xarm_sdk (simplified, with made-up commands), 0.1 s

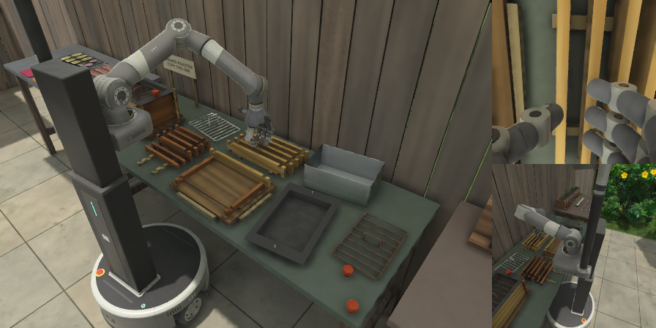R 485 -381 126, 3 0 -100, 99 -12 3, 21, tips 0 -23 176, 30 21 178, 0 21 178, -30 21 178. Base. Camera -643 -1164 1016, 64 49 -59, 58 -81 -4
arm.set_servo_cartesian([484.5, -380.7, 125.5, 178.0, 0.0, 83.2])
arm.set_gripper_position(118)
arm.move_thumb(0.0, -23.2, 176.0)
arm.move_index(30.3, 21.5, 178.5)
arm.move_middle(0.0, 21.4, 178.4)
arm.move_ring(-30.3, 21.4, 178.5)
base.move(0.0, 0.0, 0.0)

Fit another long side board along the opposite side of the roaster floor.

arm.set_servo_cartesian([534.0, -386.5, 122.4, 178.1, 0.2, 83.3])
arm.move_thumb(0.0, -23.3, 175.9)
arm.move_index(30.3, 21.0, 178.4)
arm.move_middle(0.0, 21.0, 178.4)
arm.move_ring(-30.3, 21.0, 178.4)
base.move(0.1, 0.0, 0.0)
